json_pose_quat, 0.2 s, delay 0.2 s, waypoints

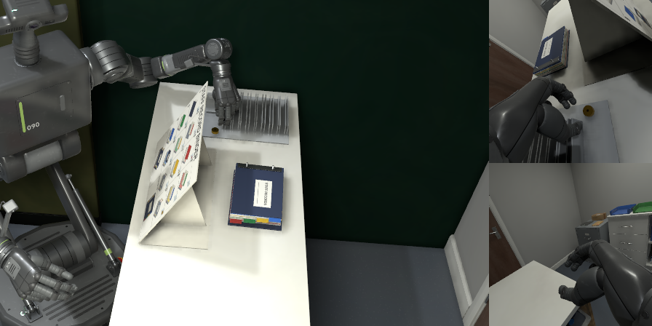R 588 -207 202, 46 71 -53, 89 -35 29, 35, tips 15 22 124, 24 72 125, 7 72 125, -10 40 66, -21 39 60. L 187 541 62, 0 0 -100, -94 35 0, 33, tips 15 -23 125, 24 -71 125, 6 -70 125, -10 -40 66, -21 -39 60. Base. Camera 1427 -524 1383, -53 51 -68, 63 77 9
{"right": {"position": [0.588, -0.207, 0.202], "rotation": [0.155, -0.682, -0.547, -0.459], "gripper": 0.035, "thumb": [0.015, 0.022, 0.124], "index": [0.024, 0.072, 0.125], "middle": [0.007, 0.072, 0.125], "ring": [-0.010, 0.040, 0.066], "little": [-0.021, 0.039, 0.060]}, "left": {"position": [0.187, 0.541, 0.062], "rotation": [0.000, 0.572, -0.820, 0.000], "gripper": 0.033, "thumb": [0.015, -0.023, 0.125], "index": [0.024, -0.071, 0.125], "middle": [0.006, -0.070, 0.125], "ring": [-0.010, -0.040, 0.066], "little": [-0.021, -0.039, 0.060]}, "base": [0.000, 0.000, 0.000]}

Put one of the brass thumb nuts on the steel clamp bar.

{"right": {"rotation": [0.156, -0.683, -0.547, -0.459], "gripper": 0.036, "index": [0.023, 0.072, 0.125], "ring": [-0.010, 0.041, 0.065]}, "left": {"position": [0.189, 0.523, 0.026], "thumb": [0.015, -0.022, 0.124], "middle": [0.006, -0.071, 0.125], "little": [-0.021, -0.039, 0.059]}, "base": [0.000, 0.000, -0.001]}
